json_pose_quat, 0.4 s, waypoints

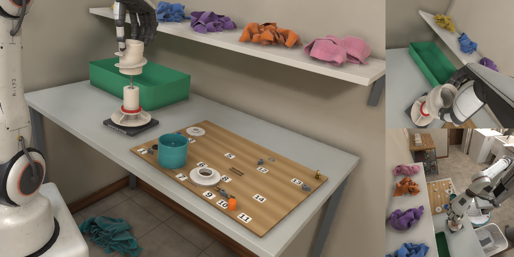R 515 380 314, 0 0 -100, 81 59 0, 76, tips 21 19 177, 31 116 178, 6 117 178, -18 111 173, -39 113 155. Base. Camera 19 -666 572, 54 71 -44, 82 -57 8
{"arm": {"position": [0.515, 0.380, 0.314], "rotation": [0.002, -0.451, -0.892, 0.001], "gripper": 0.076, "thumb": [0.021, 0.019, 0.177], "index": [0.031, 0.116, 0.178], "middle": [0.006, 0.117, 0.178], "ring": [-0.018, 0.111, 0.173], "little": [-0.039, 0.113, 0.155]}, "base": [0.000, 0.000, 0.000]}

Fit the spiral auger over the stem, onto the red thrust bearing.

{"arm": {"position": [0.516, 0.383, 0.240], "rotation": [-0.008, -0.451, -0.893, 0.005], "gripper": 0.061, "thumb": [0.022, 0.043, 0.174], "index": [0.030, 0.102, 0.177], "middle": [0.006, 0.107, 0.177], "ring": [-0.018, 0.110, 0.173]}}
